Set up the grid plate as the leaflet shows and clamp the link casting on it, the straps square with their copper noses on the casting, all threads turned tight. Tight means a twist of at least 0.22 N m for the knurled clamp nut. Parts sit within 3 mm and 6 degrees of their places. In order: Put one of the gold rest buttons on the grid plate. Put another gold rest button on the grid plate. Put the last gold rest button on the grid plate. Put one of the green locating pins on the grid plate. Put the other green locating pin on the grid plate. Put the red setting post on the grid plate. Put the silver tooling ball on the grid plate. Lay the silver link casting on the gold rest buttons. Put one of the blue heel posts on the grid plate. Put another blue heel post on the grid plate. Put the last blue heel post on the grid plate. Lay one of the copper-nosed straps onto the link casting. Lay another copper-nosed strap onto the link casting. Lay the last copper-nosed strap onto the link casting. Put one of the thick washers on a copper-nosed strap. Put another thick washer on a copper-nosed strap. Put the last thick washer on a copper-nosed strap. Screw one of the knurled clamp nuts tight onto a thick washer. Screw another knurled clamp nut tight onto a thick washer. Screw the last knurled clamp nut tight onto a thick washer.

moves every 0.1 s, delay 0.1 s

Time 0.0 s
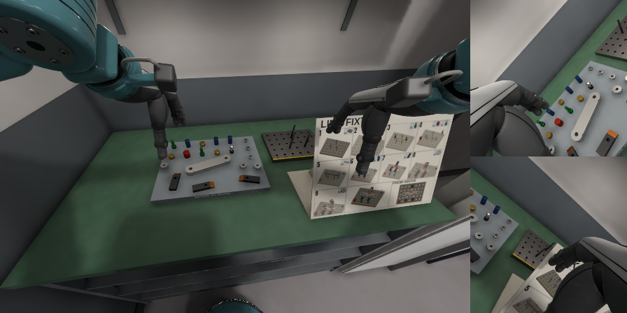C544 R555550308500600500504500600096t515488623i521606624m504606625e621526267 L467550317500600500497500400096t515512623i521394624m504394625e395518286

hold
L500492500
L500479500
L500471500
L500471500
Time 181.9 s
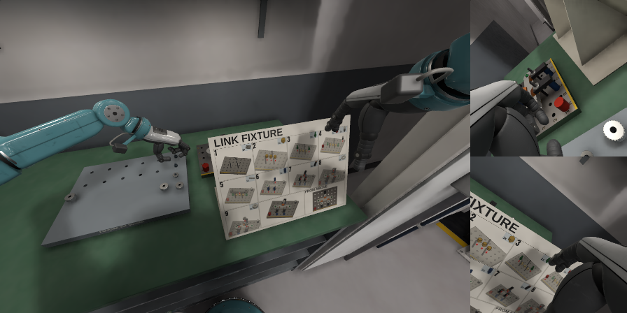C544 R555550310500600500504500600096t515488623i521606624m504606625e617538276 L447600347500600501409500459014t517473606i517432608m506456574e385551281

L494531498
L499518500
L500506500
hold
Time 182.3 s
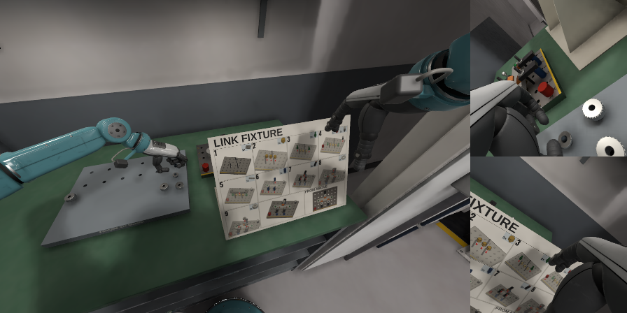C544 R555550310500600500504500600096t515488623i521606624m504606625e617538275 L444610346500600500409500459014t517473606i517432608m506456574e383556278

hold
L500508499t500499500i500501500
L501516499
L501518499e502504501
L500515500
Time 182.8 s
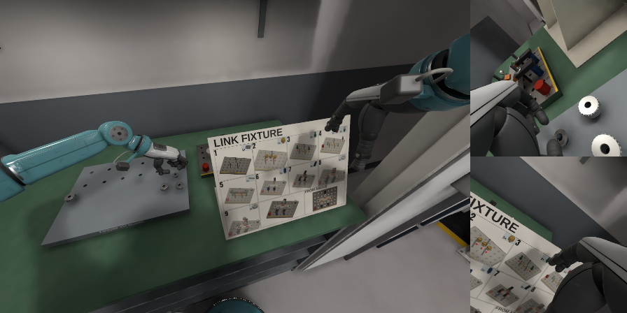C544 R555550310500600500504500600096t515488623i521606624m504606625e617538276 L444615345500600500409500459013t517473607i517433608m506456574e384558278

L500509500
L500504500
hold
hold
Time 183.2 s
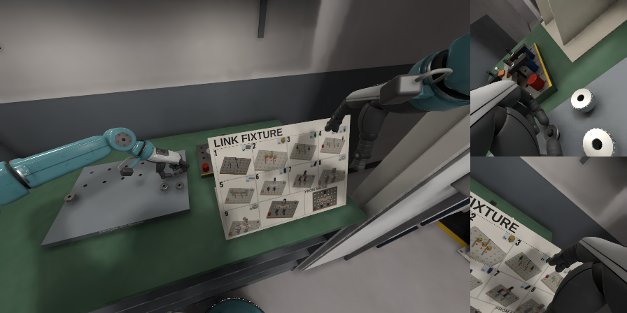C544 R555550310500600500504500600096t515488623i521606624m504606625e617538276 L444618346500600500409500459013t517473606i517433608m506456574e384558278

Lt500498500i500503500
Lt501496500i501505500
Li501505500
Lt501497500i501505500
Lt500501500i500501500
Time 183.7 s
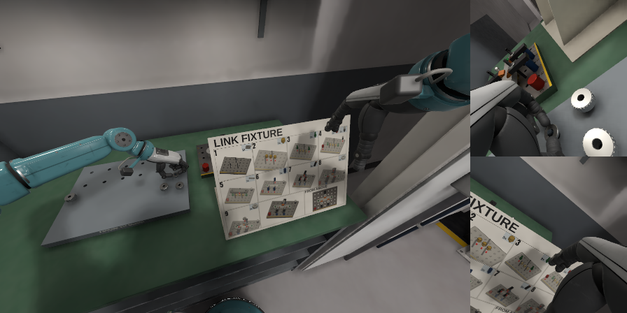C544 R555550310500600500504500600096t515488623i521606624m504606625e617538276 L444618346500600500409500459008t518470607i518437608m506456574e384558278

Lt500500499i500502499m500500499
L500500500t500498498i500503498m500500497
L500495500
L500488500t500496499i500504499m500500497
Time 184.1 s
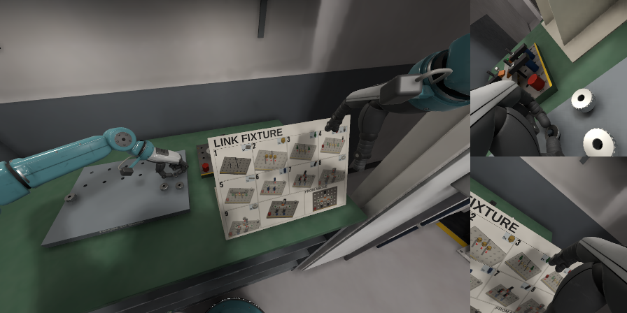C544 R555550310500600500504500600096t515488623i521606624m504606625e617538276 L444618345500600500409500459008t518470606i518438608m506456572e384558278

L500477500m500500497
L501468501m500500497
L507462507500497500500t500497498i501504498m500500497
L516464514500493500500
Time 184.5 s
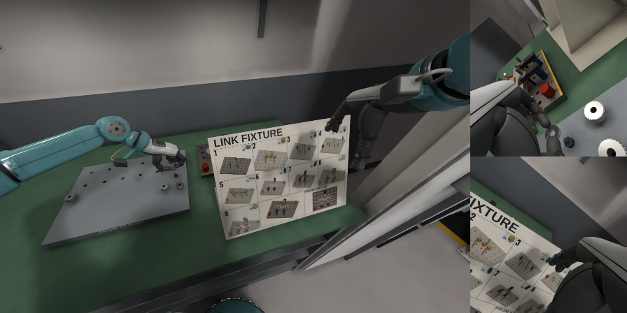C544 R555550310500600500504500600096t515488623i521606624m504606625e617538276 L444607346500600500409500459007t518470607i518438608m506456568e383555278

L527474524500488500500m500500497
L535485532500484500500e527490528
L538493535500482500500
L538495536500482500500
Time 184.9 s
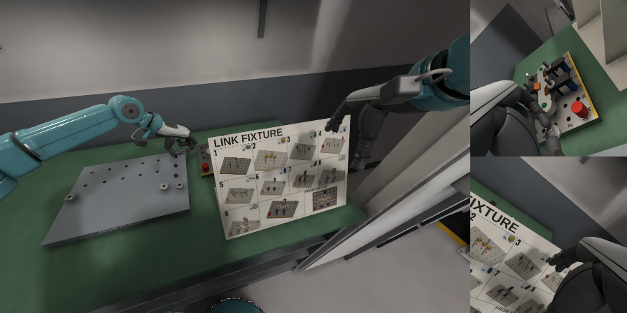C544 R555550310500600500504500600096t515488623i521606624m504606625e617538276 L456597357500600500418500442007t518469607i518438608m506456565e390551286

L539497536500482500500
L539497536501481500500
L539498536501481500500
L539498536501482500500
